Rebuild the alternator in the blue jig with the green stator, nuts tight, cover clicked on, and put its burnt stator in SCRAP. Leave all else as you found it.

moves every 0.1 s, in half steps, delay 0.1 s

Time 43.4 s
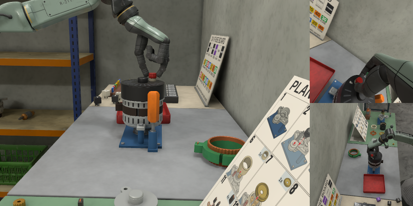C514 R499530473500600499600500498009t523536649i521576649m508552580r487549571e387493453

R500500500502488500500t499499500i500500499
R500500500t499498500i500501500
R500500500500508500500i499501500
R500500500500534500500
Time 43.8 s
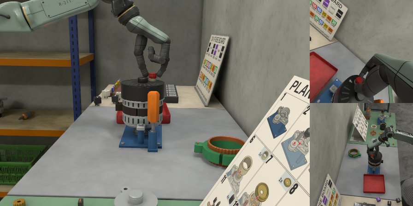C514 R499530473500600500600500507011t522534649i521577649m508552581r487548572e387493452

R500500500500554500500t499498500m500500503r500500503
R500500502500562500500t498498500i499501500r500500505
R500500502500566500500i499502501r500500505
R502500502498570500500m500500503r500500504
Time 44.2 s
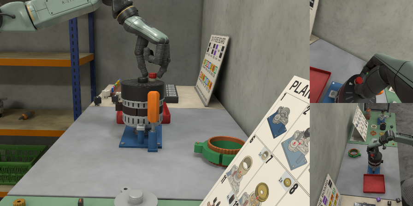C514 R499530473500600501594501467014t521533649i520578649m508552583r487548576e388493455

R502500500498572500500i500501500r500500503
R500498500498572500500m500500503
R500498500500572502500m499500503
R500500502500572502500
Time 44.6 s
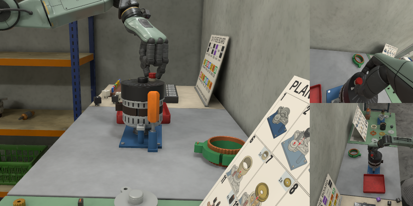C514 R499530473501600500564500423015t520532649i520580650m508552587r487548579e395489462

R500500500498572502500t500501500m500500502
R500500500498572502500t499505500i500497500
R502498500500570502500i500496500
R502498500500550502500t500500499i500496500
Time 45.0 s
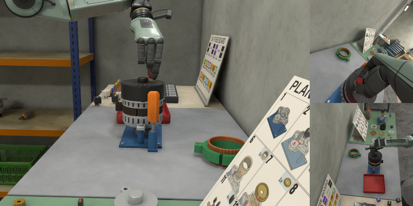C514 R499530473501600500514500401013t519534649i521579650m508552589r487548580e409480469

Rt501499500i500496500
R500500498502482502500t502505499i500498499
R498500500502448500500t502510498i501494498m500500498r500500498
R496500499500430500500t502516497i502490497m500500496r500500496
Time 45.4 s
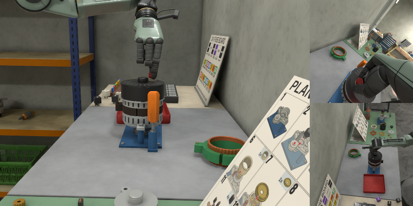C514 R499530473500600500510500401010t519534649i521575649m508552589r487548579e414476471

R498500500500426500500t501516496i502488497
R498500498500426500500m500500496r500500496
R499500496500426498500t499514496m500500496r500500497
R499500496500428498500m500500496r500500497
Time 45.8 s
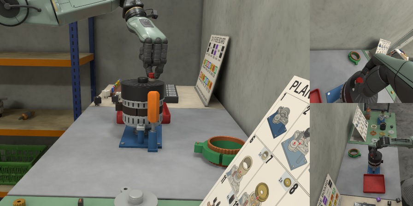C514 R499530473499600500561500421007t521537649i521574650m508552584r487548574e400486465

R498500498500428500500m500500496r500501497
R498500498500428500500
R499500496500432498500m500500498r500501497
R499500496502434498500t499506498i500494498r500500499
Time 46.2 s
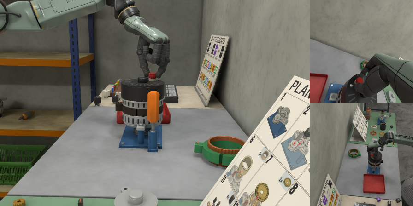C514 R499530473500600499593500464007t521537649i521574650m508552579r487549571e390492457

R499500496502434500500t500499500i500501500m500500501r500499502
R501500496500446500500m500500502r500499502
R500500498500472498500t499499500
Rt499499500i500500499
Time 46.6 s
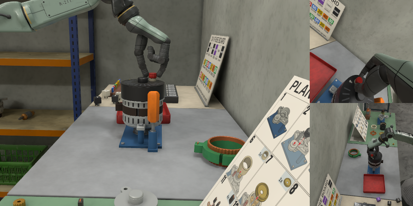C514 R499530473500600499600500505010t522535649i521576650m508552580r487549572e387493452

R500500500502498500500t499499500i500501500
Rt499497500i500503500
hold
R500500500500510500500t499498500m500500502r500500502
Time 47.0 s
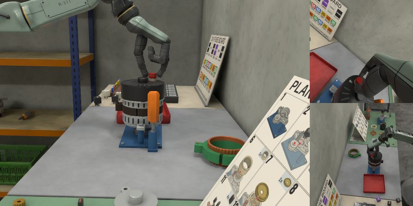C514 R499530473500600500600500506013t522533649i521578650m508552581r487549572e387493452

R498500500500536500500i499501500m500500505r500500505
R498500500500556500500t498500500m500500506r500500506
R500500502500564500500m500500503r500500505
R502500502498568500500m499500503
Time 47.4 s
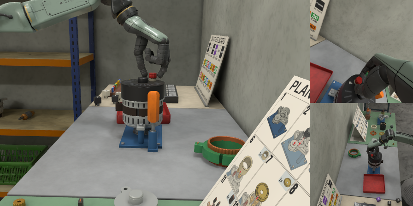C514 R499530473500600501597500477015t520532649i521580650m508552586r487548577e387493454

R502500502498570500500m499500503
R502500502500570502500r500500501
R502498500500572502500
R500498500498574500500m500501501
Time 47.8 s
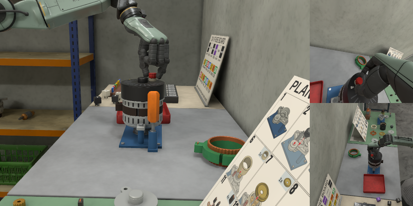C514 R499530473500600501572501431015t519532649i520580650m508552589r487548579e393490460

R500500502498572500500
R500500502500572502500t500502500
R500498500500574502500t500506500i500497501
R502498500500568502500
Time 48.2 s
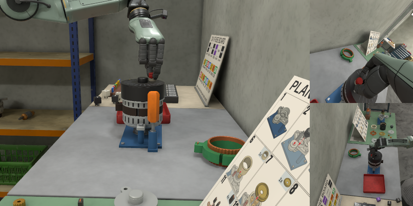C514 R499530473501600500524500403014t519533649i520580650m508552590r487548580e406482468

R502498500500544502500t501500500i500495500
R500498498500512502500t501503499i500497499
R500498498500474502500t502508498i501494498m500500498r500500498
R500500498500442500500t502514497i502489497m500499496r500500496
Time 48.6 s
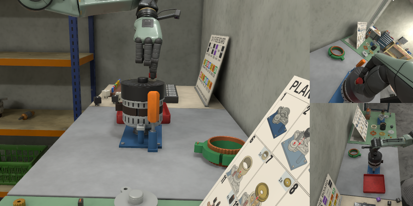C514 R499530473500600500502500400010t518535649i521575650m508553590r487548580e415475471

R498498498500430500500t502516496i502487496
R498498498500428500500m500500496r500500496
R500500498500426500500t500517495i502487496m500500496r500500497
R500500498500426498500m500500496r500500497
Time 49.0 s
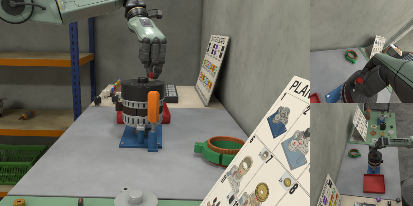C514 R499530473499600500552500414008t520536649i521574650m508552585r487548574e403484466

R498500498502426498500m500500496r500501497
R498498498502428498500m500500496r500501497
R500500498500428498500
R500500498500430498500t499512497i501489497m500500498r500500498
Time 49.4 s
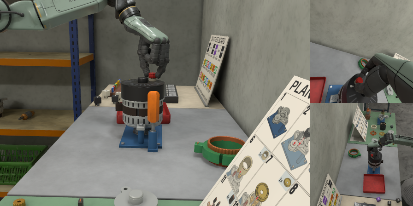C514 R499530473500600500589500454008t520537649i521574650m508552580r487549571e391491458

R498498498500434500500t500505499i501496499m500500501r499500500
R498500498502436500500t500499500i501500500r500500501
R500500498502452500500i500500499
R500500498502476498500t499499500
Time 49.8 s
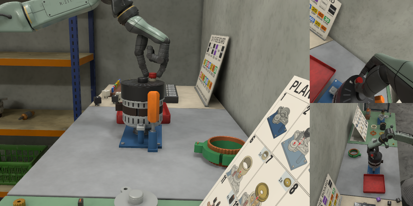C514 R499530473500600499600500501009t521536649i522576650m508552580r487549571e387493453

Rt499499500i499500500
R498500500500498500500t499497500i500502500
R500498500500514500500t499496500i500503500
R500500500500542500500
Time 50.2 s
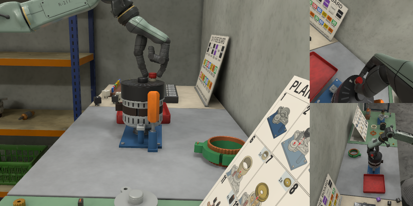C514 R499530473500600500600500506012t521534649i521578650m508552580r487549571e387493452

R500500500500560500500m500500502r500499502
R500500502500564500500t499500500m500501504r500499505
R502500502500566500500m500501505r500499506
R502500502500570500500m500501504r500500505
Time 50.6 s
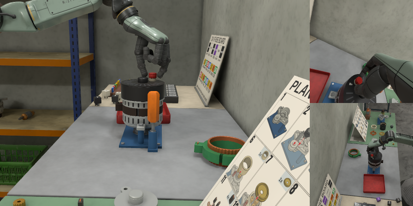C514 R499530473500600501593500463016t520531649i521580650m508553583r487548575e388493455

R500500500498572502500i499501501r500500504
R500498500498572502500m500500503
R502498502500572500500i499500500
R500500502500572502500m500500502
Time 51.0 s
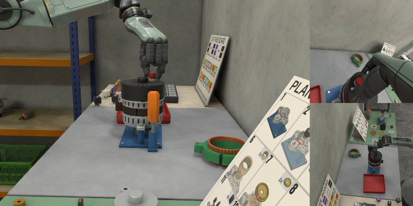C514 R499530473501600501560500420017t520531649i520581651m508553587r487548579e396488462

R500500500500572502500t500503500i501496500m500500502
R502498500498572502500t500506500i501495500
R500498500500566502500i501494500
R500498500500542502500t501503499i500498499
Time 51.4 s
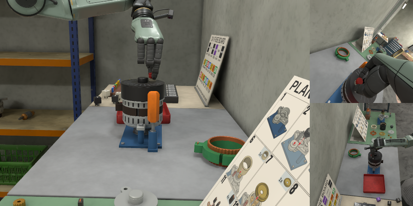C514 R499530473501600500510500401012t519534649i521577650m508553589r487548580e410479469

R500498498500510502500t502507498i501495498m500499498r500500498
R500498498500470500500t502512496i501490496m500499496r500500496
R500500498500440500500t503514496i502488496
R500498498500428500500t502515496i502488497m500500496r500500496
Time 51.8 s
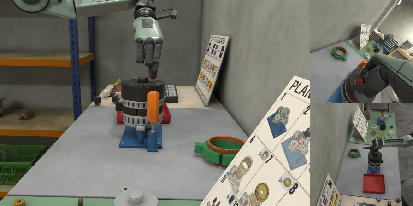C514 R499530473500600500514500401008t519536648i521574649m508552587r487548577e413477470

R500498500500426500500m500500496r500500497
R500498500500428500500m500500496r500500497
R500500498500428498500t501514496m500500496r500501497
R500500498502426498500
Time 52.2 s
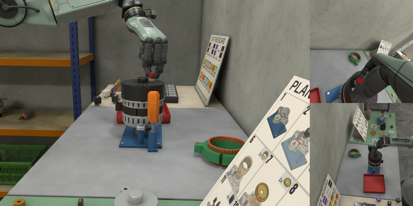C514 R499530473499600499564500423008t519536648i522573650m508552582r487548573e399487464

R498498500502426498500m500500496r500501497
R500500500500430498500
R500500498500432500500t500510497i501491497
R498498498502432500500t500503499i500497499m500500501r500500501
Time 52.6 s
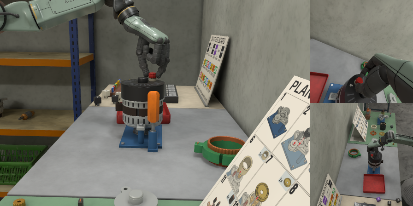C514 R499530473500600499595500467008t520536648i522574650m508552577r487550569e389492457

R498500498502436500500t500499500i500501500m500500502
R500500498502456498500m500500502
Rt499499500
R498500500502496500500t499499500i500500499
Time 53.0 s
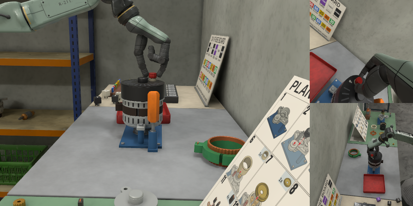C514 R499530473501600500600499506010t521535648i521576650m508552579r487550570e387493452

Rt499497500i500502500
R500500502
R500500500500520500500t499497500
R500500500500546500500t499498500
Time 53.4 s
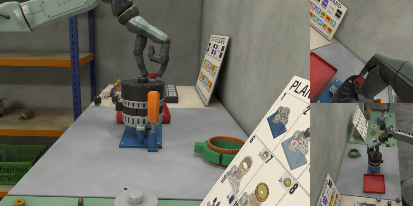C514 R499530473500600500600500504013t520533648i522578650m508552579r487550570e387493452

R500500502500560500500t499500500i499501500m500500502r500499502
R500500502500566500500i499502500m500500506r500499506
R500500502498568500500m500500506r500499507
R502500500498570502500m500500506r500500506
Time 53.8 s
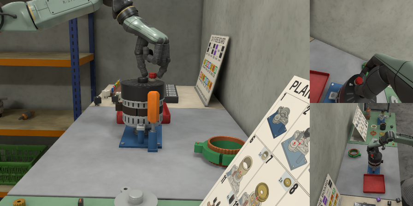C514 R499530473500600501591500459015t519532648i521579650m508552583r487548575e388492456

R502500500500572502500m500500503
R502498500500572500500m499500503r500500502
R500498502498572500500
R500500502500572502500
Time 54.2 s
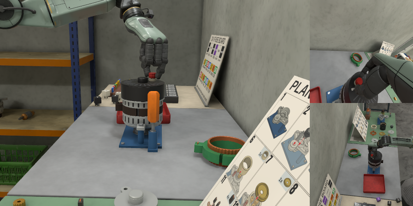C514 R499530473501600501557500418015t519532648i521580650m508552588r487548579e397488463

R500500502500572502500t500503500i500497500m500501501
R502498500500574502500t500504500i500496500
R502498500500560502500t500504500i500495500
R500498498500532502500t501500500i500499500
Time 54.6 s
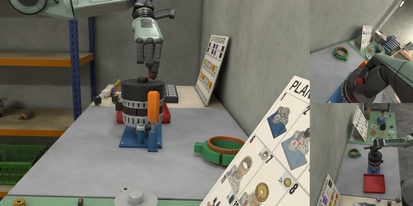C514 R499530473501600500506500400012t518534649i521577650m508553589r487548580e411478470

R500498498500496502500t502505499i501496499m500500499r500500499
R500500500500456502500t502512497i501490497m500500496r500500496
R498500500500428500500t503518495i502485495
R498500498500420500500t502516495m500500496r500500496
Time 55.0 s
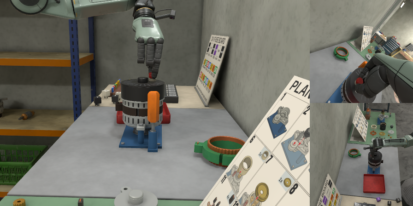C514 R499530473500600500520500402009t519536648i521574649m508553587r487548577e412478470

R500500498500418500500t501517495i503485495m500500496r500500497
R500500498502420498500m500500496r500500497
R498498498502436498500m500500496r500500497
R500496498500466498500t500516495m500500496r500501497
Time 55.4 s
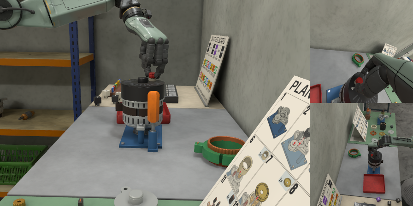C514 R499530473499600500572500430008t520536648i522574649m508553582r487548573e397488462

R500496500m500500496r500501497
R500492500
Rt499516495m500501497r500501498
R500492498
